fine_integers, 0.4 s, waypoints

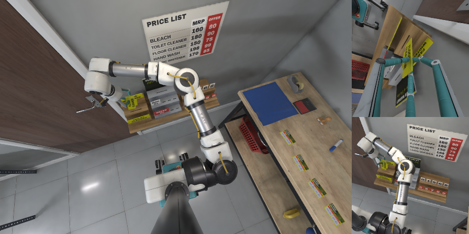R 530 172 224, 26 -14 -95, 96 13 24, 0, tips 0 -7 198, 3 3 199, -4 3 199. Base. Camera 64 -14 955, 36 -9 -93, -24 -97 0
52999,17229,22405,18979,21188,972,0,0,-744,19770,330,311,19919,-351,318,19915,0,0,0

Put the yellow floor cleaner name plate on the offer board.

53933,14608,23624,21662,22744,6179,5145,0,2134,18441,-3254,-1931,17608,3218,-1825,17611,0,-8,1
